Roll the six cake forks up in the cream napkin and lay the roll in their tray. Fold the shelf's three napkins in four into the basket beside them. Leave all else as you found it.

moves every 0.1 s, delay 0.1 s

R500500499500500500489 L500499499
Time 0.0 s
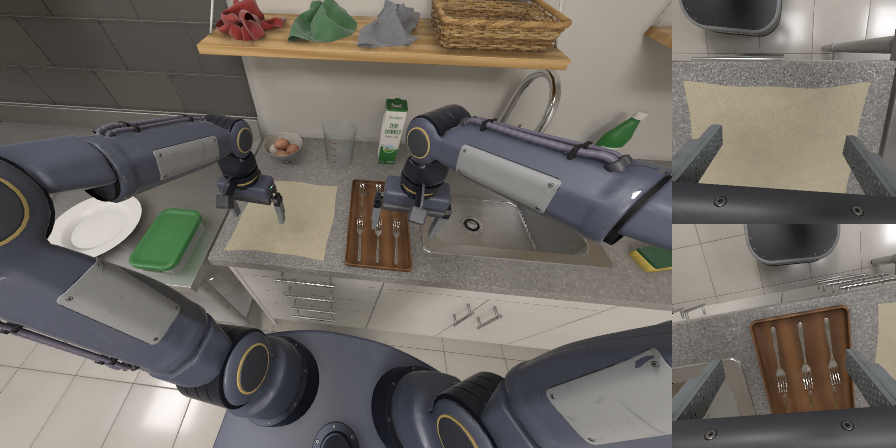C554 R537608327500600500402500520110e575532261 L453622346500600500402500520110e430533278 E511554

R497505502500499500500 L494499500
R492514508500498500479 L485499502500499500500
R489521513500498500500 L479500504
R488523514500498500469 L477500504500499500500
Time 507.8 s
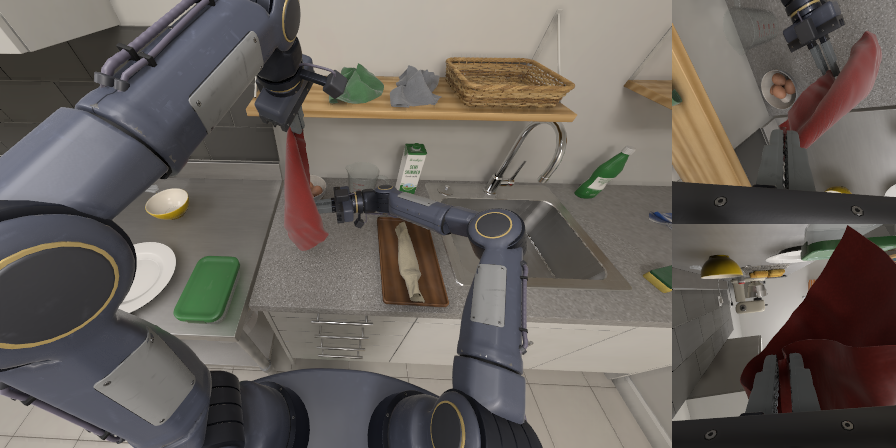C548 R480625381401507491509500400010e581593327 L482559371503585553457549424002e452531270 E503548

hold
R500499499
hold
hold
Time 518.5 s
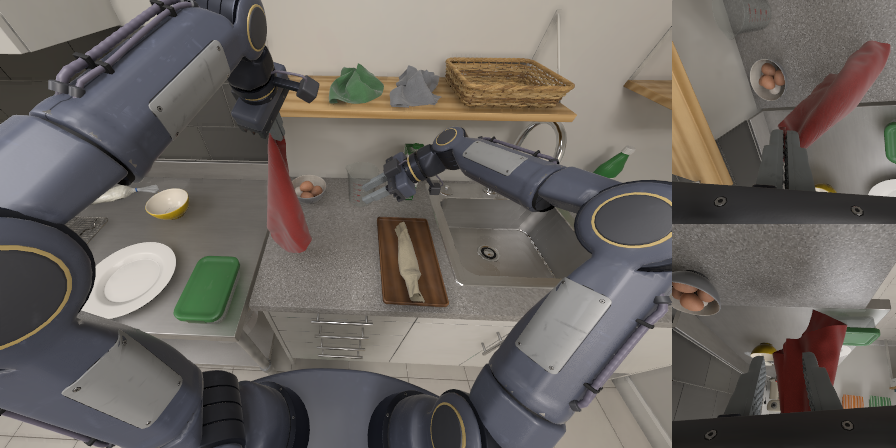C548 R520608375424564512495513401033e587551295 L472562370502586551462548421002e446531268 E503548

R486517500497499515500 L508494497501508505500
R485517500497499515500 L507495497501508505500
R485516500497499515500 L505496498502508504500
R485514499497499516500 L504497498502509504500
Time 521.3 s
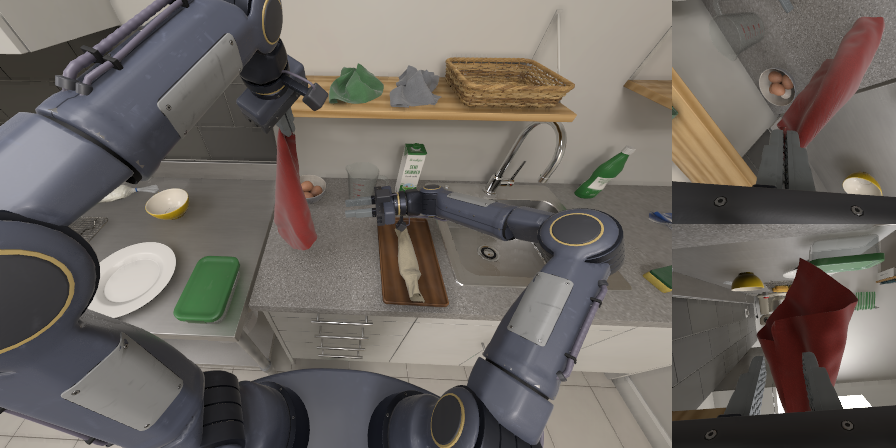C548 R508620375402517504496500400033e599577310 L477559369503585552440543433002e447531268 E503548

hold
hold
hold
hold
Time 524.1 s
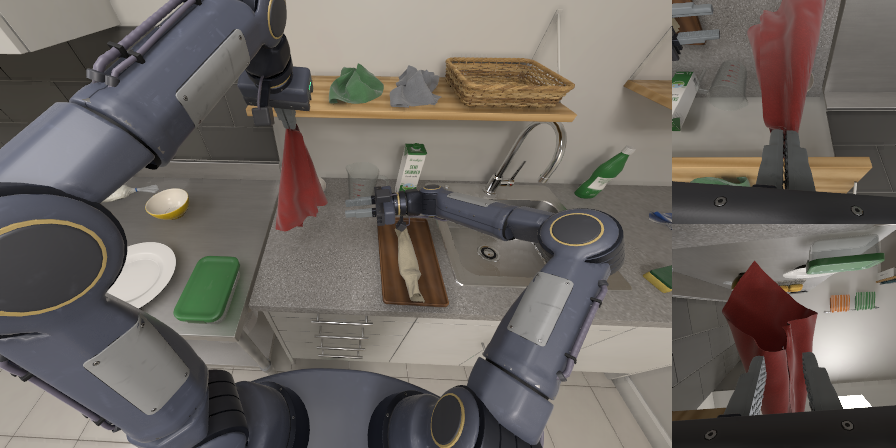C548 R508620375402517504496500400033e599577310 L477559375502585553401495512002e447532275 E503548

hold
hold
hold
hold
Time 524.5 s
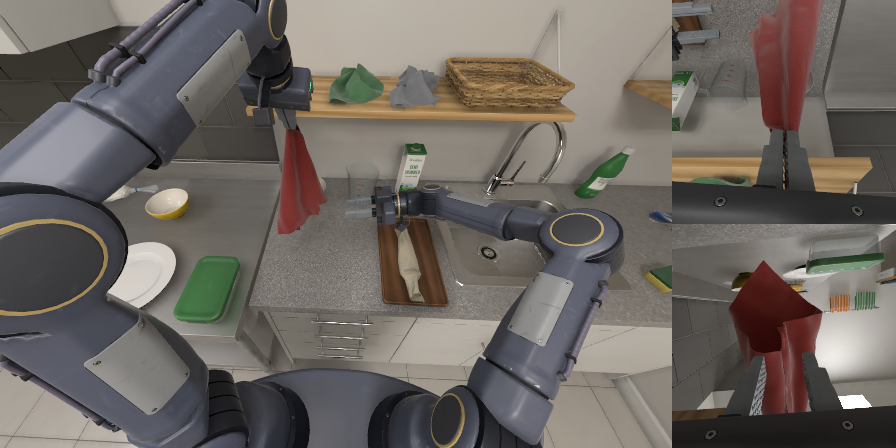C548 R508620375402517504496500400033e599577310 L477559375502585553401495512002e447532275 E503548

hold
hold
hold
hold
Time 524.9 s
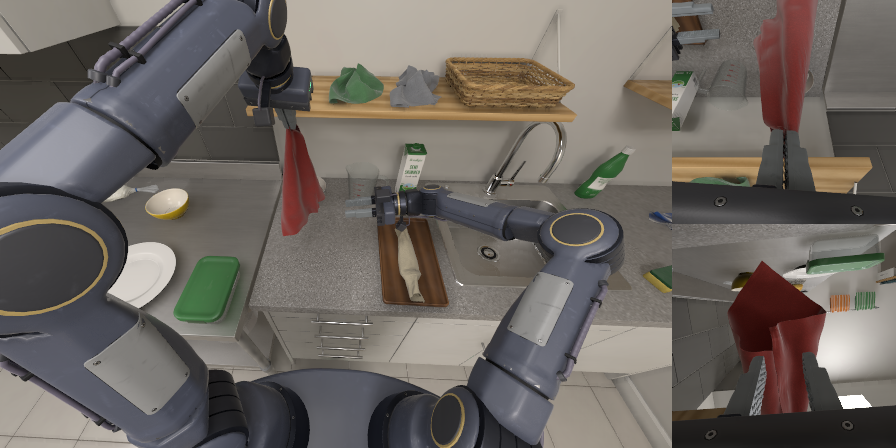C548 R508620375402517504496500400033e599577310 L477559375502585553401495512002e447532275 E503548

hold
hold
hold
hold
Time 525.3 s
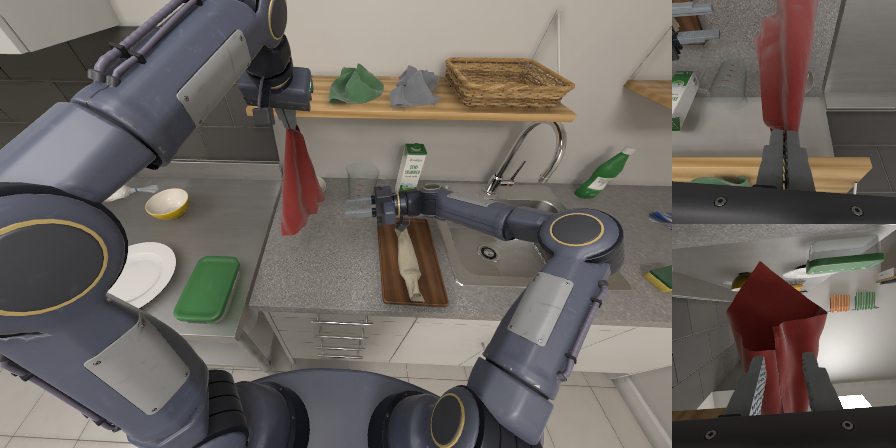C548 R508620375402517504496500400033e599577310 L477559375502585553401495512002e447532275 E503548

hold
hold
hold
hold
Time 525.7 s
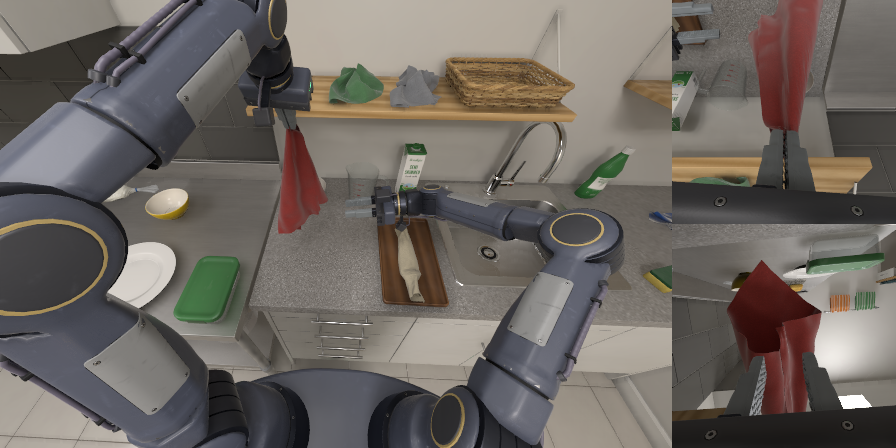C548 R508620375402517504496500400033e599577310 L477559375502585553401495512002e447532275 E503548

hold
hold
hold
hold
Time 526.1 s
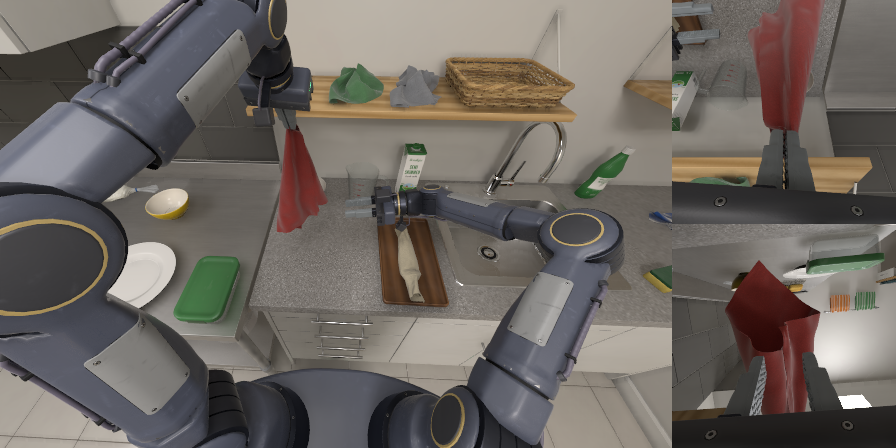C548 R508620375402517504496500400033e599577310 L477559375502585553401495512002e447532275 E503548

hold
R493501504500494501500
R488504508499488503500
R484506509499485503500
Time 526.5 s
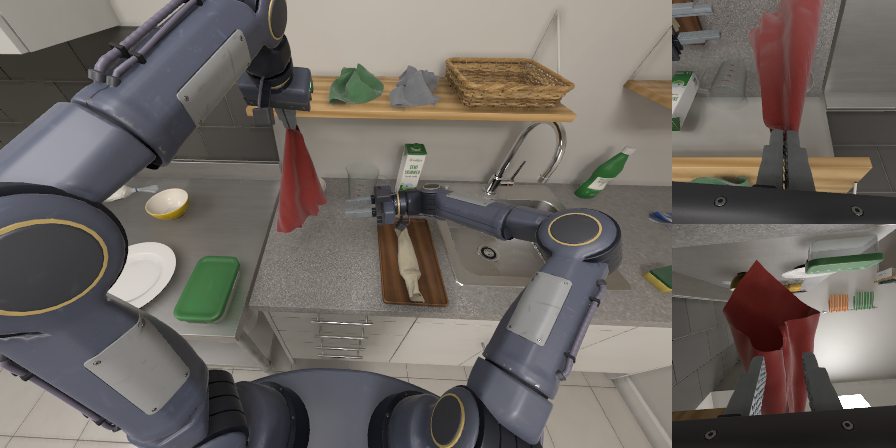C548 R507620376401517501499500400033e598578312 L477559375502585553401495512002e447532275 E503548

R486506508499485503500
R486504506500485503500
R486504504500485503500
R486503502499485504500
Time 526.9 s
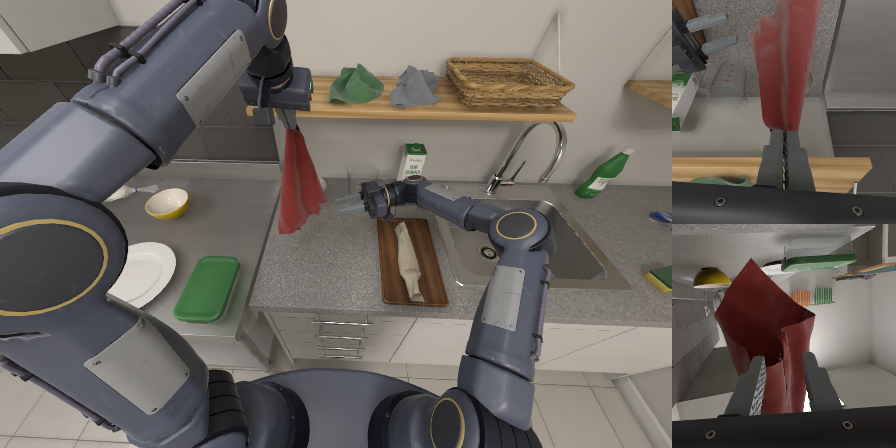C548 R501623380403512479521499402033e587590324 L477559375502585553401495512002e447532275 E503548

R487503501499485504500
R488501500499485503500
R488501499499486503500
R488501498500492502500
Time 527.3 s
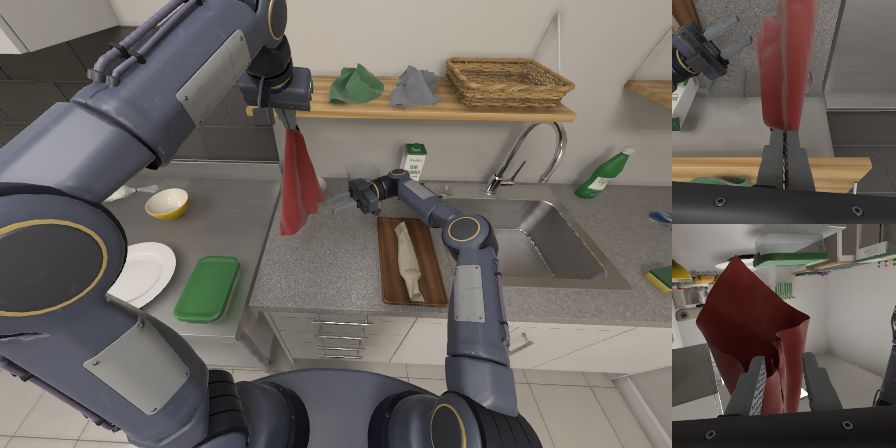C548 R496624381410507458542499409033e570603332 L477559375502585553401495512002e447532274 E503548

R488501497500497501500
R488499496
R488500496
R488500494
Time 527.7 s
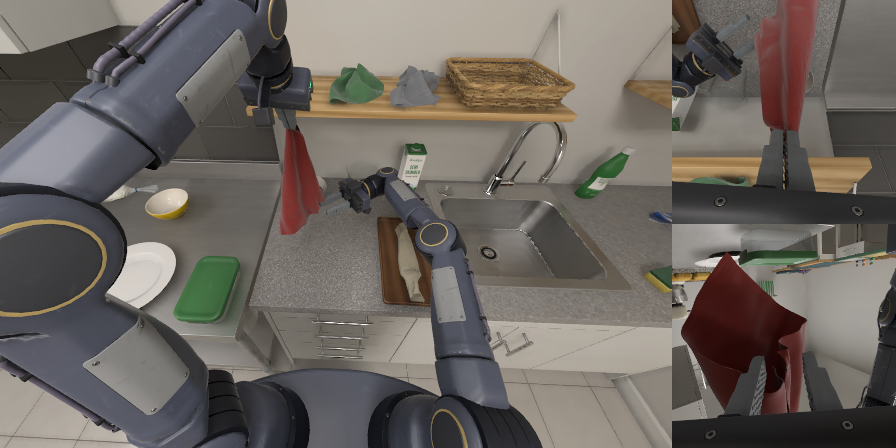C548 R491625381413505451549500413033e560609334 L477559375502585553401495512002e447532274 E503548

R488500492
R488499491
R488500489
R489500487
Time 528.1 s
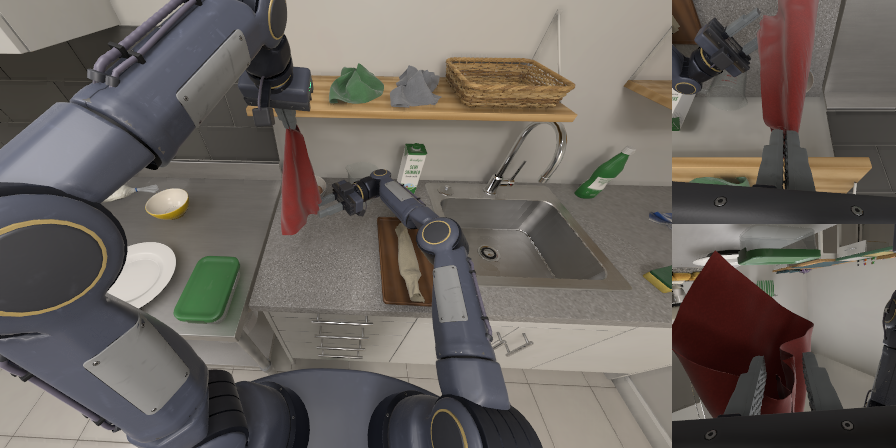C548 R485626378413505451549500413033e561607334 L477559375502585553401495512002e447532274 E503548

R490500487
R494499491
hold
hold
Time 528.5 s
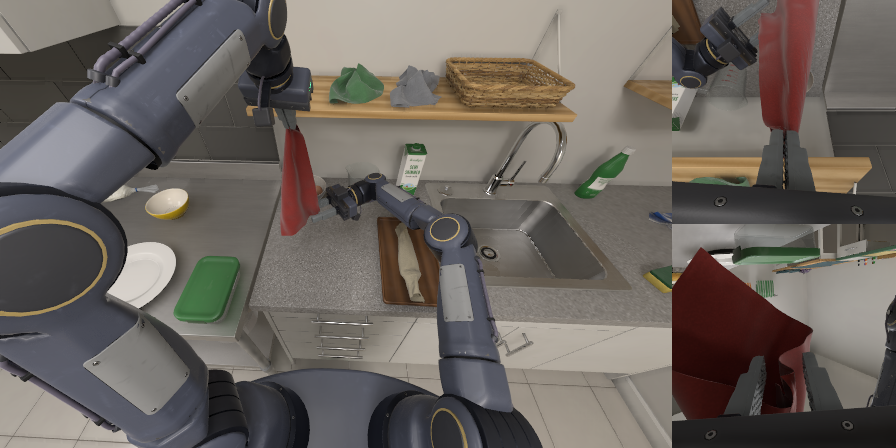C548 R481626374413505451549500413033e564603333 L477559375502585553401495512002e447532275 E503548

hold
hold
L500499498
hold
